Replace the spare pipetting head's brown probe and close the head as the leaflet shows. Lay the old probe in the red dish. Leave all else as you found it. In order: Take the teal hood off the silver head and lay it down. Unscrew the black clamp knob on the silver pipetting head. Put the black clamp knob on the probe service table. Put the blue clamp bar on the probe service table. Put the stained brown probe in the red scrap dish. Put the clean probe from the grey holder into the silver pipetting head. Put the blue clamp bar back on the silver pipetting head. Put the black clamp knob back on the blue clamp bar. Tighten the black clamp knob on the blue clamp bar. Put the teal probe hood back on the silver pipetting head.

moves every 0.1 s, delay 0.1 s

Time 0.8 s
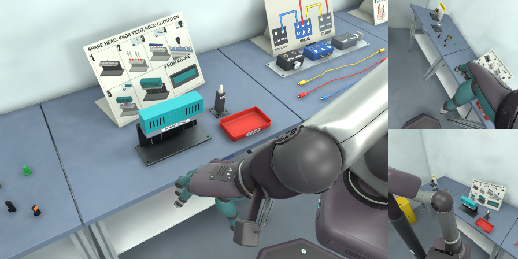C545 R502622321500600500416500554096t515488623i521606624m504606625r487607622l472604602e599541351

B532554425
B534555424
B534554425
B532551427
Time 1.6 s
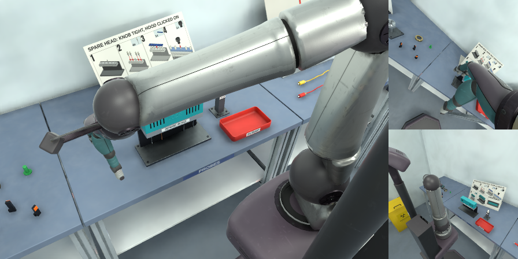C545 R453622356500600500445500583096t515488623i521606624m504606625r487607622l472604602e555541344

B512522470
B507513482
hold
hold
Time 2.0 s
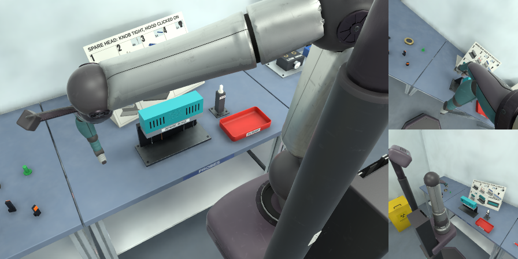C545 R448622363500600500450500587096t515488623i521606624m504606625r487607622l472604602e548541344

hold
hold
hold
hold
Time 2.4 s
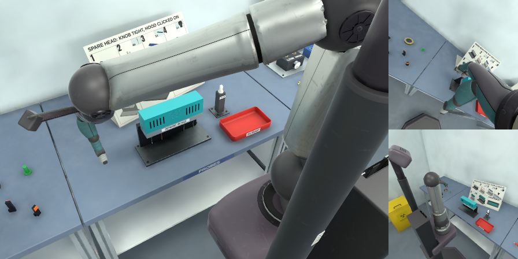C545 R448622363500600500450500587096t515488623i521606624m504606625r487607622l472604602e548541344

hold
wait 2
Ri501500500r500487501l500497502
Ri502500500m501500500r500460494l502476507
Ri502500500m502500500r502439468l506444494
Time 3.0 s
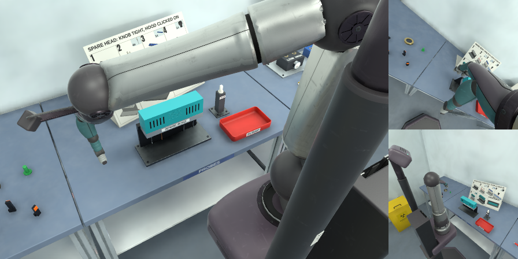C545 R448622363500600500450500587096t515488623i522605624m504606625r487599622l472602603e548541344

Rm502500500r503449451l507439465
Rr502476453l504462454
Rr501496474l501491465
Rl500500488
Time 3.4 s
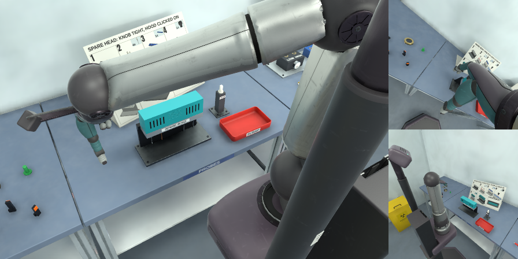C545 R448622363500600500450500587096t515488623i523606624m506606625r490540571l478537569e548541344

Rt500502501i501497501m500498500l501501495
R504501504t500512501i500485501m500488500
R507503510t500511501
R514506523t500513501i500489500m500488500
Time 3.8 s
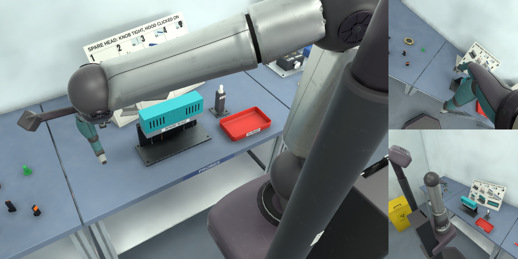C545 R448622363500600500450500587087t515495624i523595626m506599625r490540566l479539560e549541344

R521510535t500503500i500501500m500498500
R527513546t501523500i500491500m500489499r500500498l500500498
R530515551500499500500t500504500i500497500m500495500r500500499l500500499
R531516554
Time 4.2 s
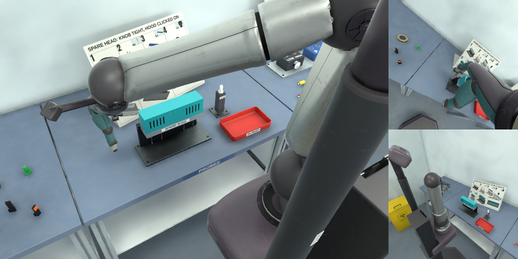C545 R455626375500600500450500587061t516511625i523587626m506588625r490540565l479539559e554540345

R532516555r500500501l500500501
R532516555
R533516555
R533516556
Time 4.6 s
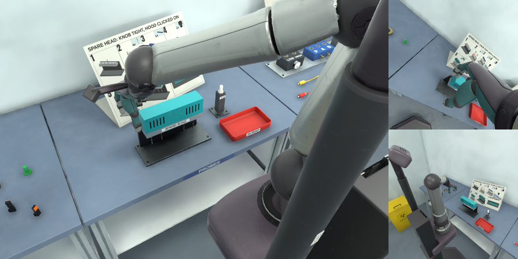C545 R465632394501600500449501586066t515506625i523587626m506587625r490540566l478539560e556540345

R533516556
R533516556
R532516555
R530517551
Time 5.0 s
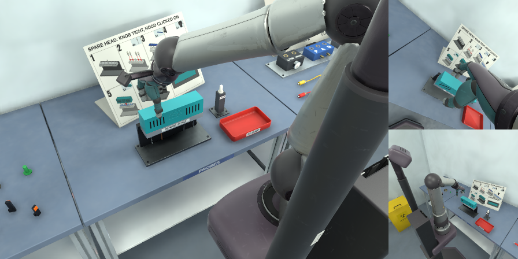C545 R476637414500600499449501586066t515506625i523587626m506587625r490540566l478539560e553540346

R527520545
R521524534
R513529521
R507532510
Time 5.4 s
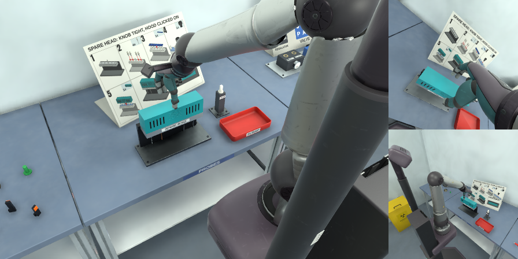C545 R484645428500600500449501586066t515506625i523587626m506587625r490540566l478539560e545541352

R504532503
R502527501
R502520500
R501512499
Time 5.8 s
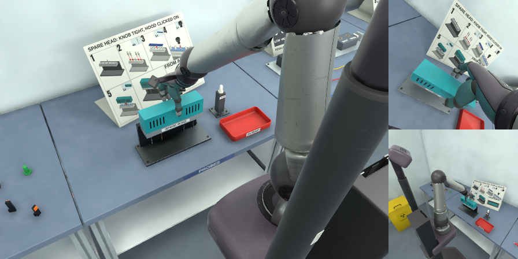C545 R485655430500600500449500586066t515506625i523587626m506587625r490540566l478539560e538543356

hold
R501501499
hold
hold
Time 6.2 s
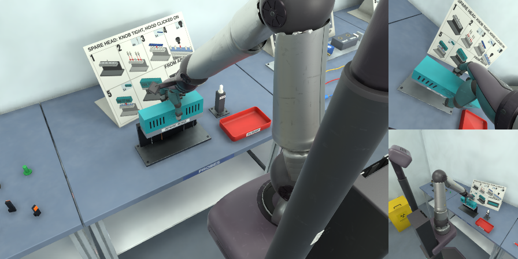C545 R485658430500600500449500586066t515506625i523587626m506587625r490540566l478539560e537543357

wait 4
R502499500
hold
hold
R502499499
hold
hold
hold
Rt500504500i500496500m500495500
hold
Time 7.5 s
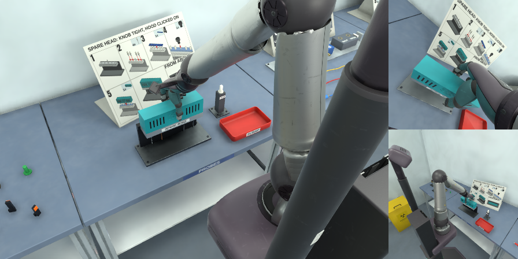C545 R485658430500600500449500586066t515506625i523587626m506587625r490540566l478539560e538543357

Rt500504500i500496500m500495500
Rt500503500i500496500m500495500
Rt500504500i500496500m500495500
Ri500495500m500495500
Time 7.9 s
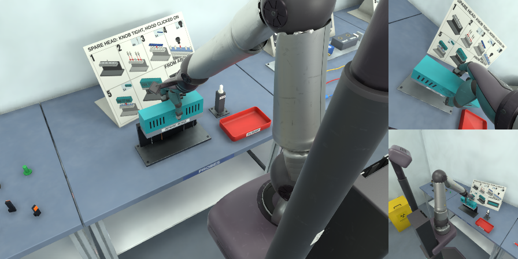C545 R485658430500600500449500586055t515511625i523582626m506581625r490540566l478539560e538543357

Rt500504500i500495500m501500500
Rt500504500i500499500m500501500
Rt500504500
Rt499504500
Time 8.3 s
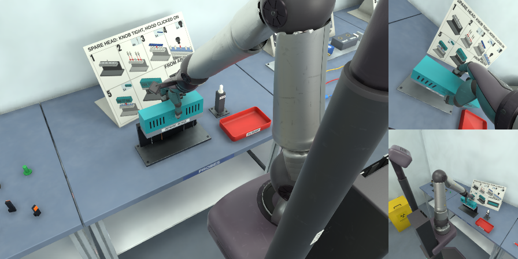C545 R485658430500600500449500586049t516516625i524580626m506581626r490540566l478539560e538543357

Rt499504500
Rt500504500
Rt500505500
Rt500502499i500498499m500498499
Rt502522494i499487498m500488497r500500498l501500498
Rt504540484i498477495m500479493r500500497l501500497
Rt506549477i498472493m499474491
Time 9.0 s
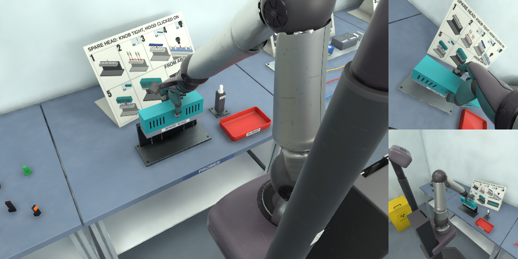C545 R485658430500600500449500586043t515521624i524579625m506579625r490540565l479539559e538543357

Rr500500497l501500497
R501498500t506548477i498472493m499474492r500500497
R501497500m500474491l501501497
R501496500t506548476r500500497
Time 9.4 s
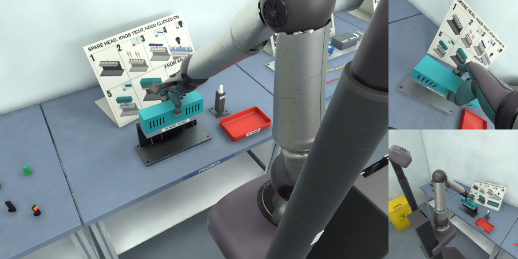C545 R485658430500600500449500586041t515522624i524578625m506579625r490540561l479539555e538543357

R501492500m499474491l500500498
R501486499r500501497l500500498
R501476499
R501469499
